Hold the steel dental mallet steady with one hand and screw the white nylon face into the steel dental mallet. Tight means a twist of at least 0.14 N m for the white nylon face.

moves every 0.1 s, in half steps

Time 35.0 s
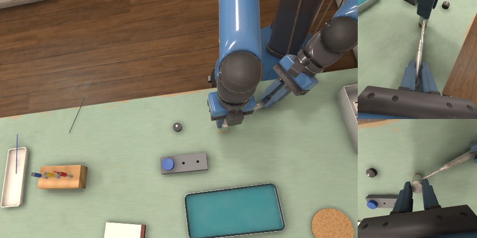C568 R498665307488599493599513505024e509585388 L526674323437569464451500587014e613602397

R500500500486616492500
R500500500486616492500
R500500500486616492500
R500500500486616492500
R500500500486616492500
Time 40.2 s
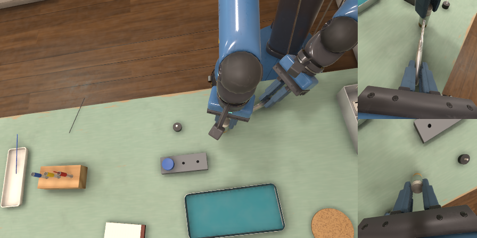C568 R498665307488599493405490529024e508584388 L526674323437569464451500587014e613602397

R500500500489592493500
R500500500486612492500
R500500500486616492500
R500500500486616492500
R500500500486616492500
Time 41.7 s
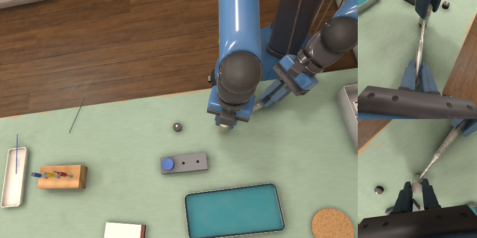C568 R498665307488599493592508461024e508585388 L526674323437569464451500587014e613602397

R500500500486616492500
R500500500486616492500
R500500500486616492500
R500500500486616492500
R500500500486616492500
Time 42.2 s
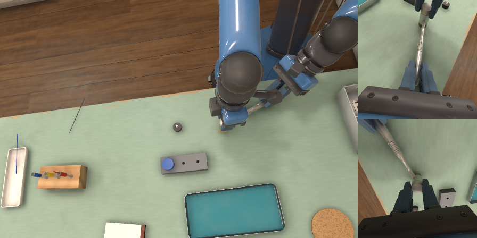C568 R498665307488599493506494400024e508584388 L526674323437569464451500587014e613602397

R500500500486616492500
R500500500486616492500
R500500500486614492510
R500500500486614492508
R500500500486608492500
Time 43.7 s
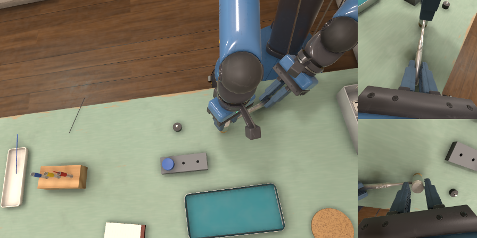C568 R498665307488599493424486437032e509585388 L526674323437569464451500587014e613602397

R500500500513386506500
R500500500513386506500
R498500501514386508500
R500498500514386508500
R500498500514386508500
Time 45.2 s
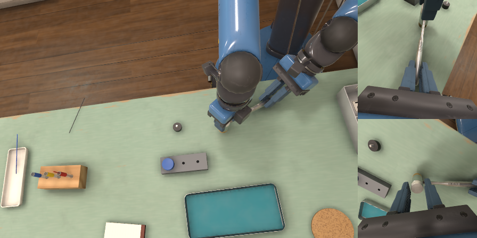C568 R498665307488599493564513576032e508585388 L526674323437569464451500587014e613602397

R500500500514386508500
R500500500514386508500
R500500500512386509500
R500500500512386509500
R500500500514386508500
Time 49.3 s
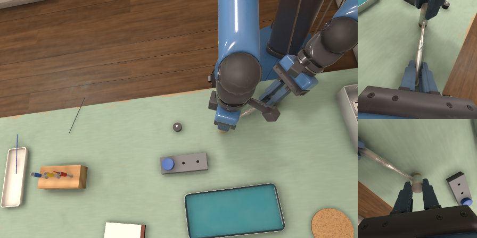C568 R498665307488599493466489407024e508584388 L526674323437569464451500587014e613602397

R502500499496534498500
R500500500497522499500
R500500500497514499500
hold
hold
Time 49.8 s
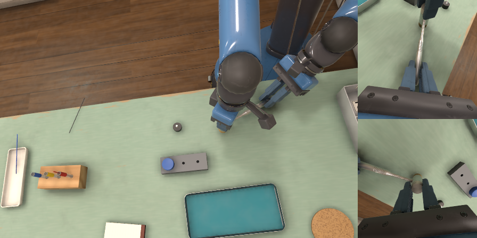C568 R498665307488599493449488415024e508584388 L526674323437569464451500587014e613602397

R500500500500504500512
hold
hold
hold
hold
hold
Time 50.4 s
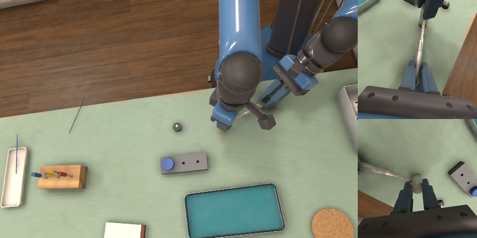C568 R498665307488599493449488415028e508584388 L526674323437569464451500587014e613602397

hold
hold
hold
hold
R502482503500500500515 L500500500500500500526
R504464502497500499500
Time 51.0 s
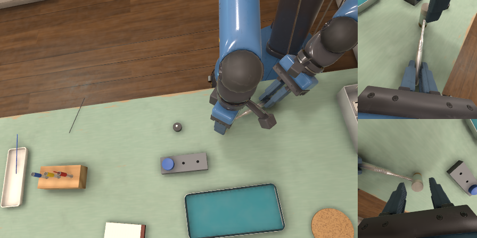C568 R498663307488599493448488415051e509585388 L526674323437569464451500587014e613602397

R504456502487498498500
R500454504479496496500
R493452511472496496500
R486450515470496497500
R482454520470496497500
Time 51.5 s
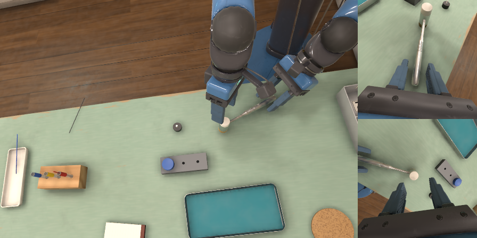C568 R497649310491595470450470419051e508595405 L526674323437569464451500587040e613602397

R477460521470496497500 L501496502
R476470522475498497500 L510480505
R477478521477498497500 L518464510
R483484518482498497500 L525444515
R488488514487498498500 L532430518
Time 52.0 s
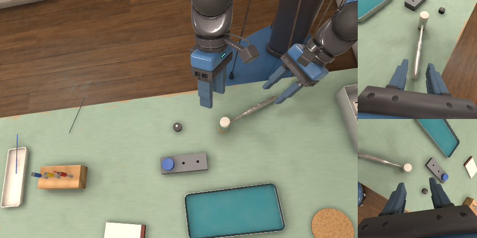C568 R491643315495587451451455425051e507601422 L530664325437569464451500587040e617601402

R492492507493498500500 L532426518
L528430516
L522442513
L516454507
L508474502
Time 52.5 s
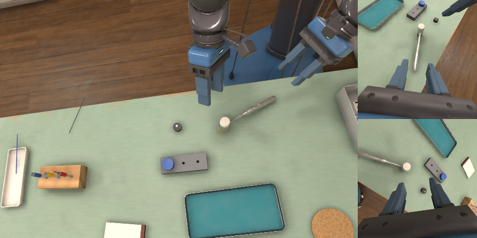C568 R490642316495586449451453426051e507601424 L536648329437569464451500587040e623597411

hold
hold
hold
hold
hold
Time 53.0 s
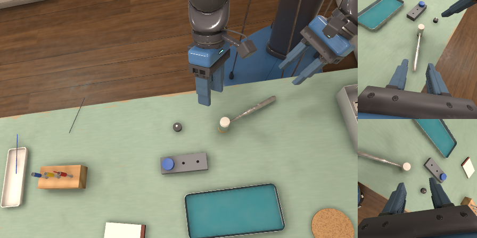C568 R490642316495586449451453426051e507601424 L537648329437569464451500587040e623597412

hold
hold
hold
hold
hold
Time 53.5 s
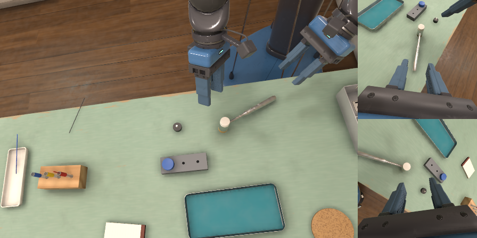C568 R490642316495586449451453426051e507601424 L536648329437569464451500587040e623597412

done
